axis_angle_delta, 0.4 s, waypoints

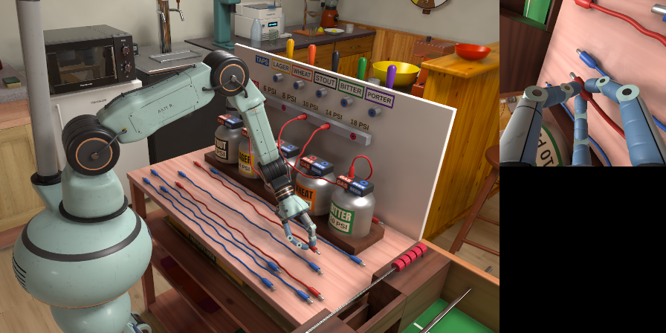R 481 -294 51, 0 -73 -69, 4 69 -73, 10, tips 0 -11 144, 13 4 145, -13 4 144. Base. Camera -305 -945 844, 57 67 -47, 78 -63 3

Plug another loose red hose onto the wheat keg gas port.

position: -5.0 1.2 8.0; rotation: 0.86 -0.34 -0.37 15.8; gripper: 0.0; thumb: 0.0 0.9 -0.4; index: -1.7 -0.6 -1.0; middle: 1.7 -0.6 -1.0
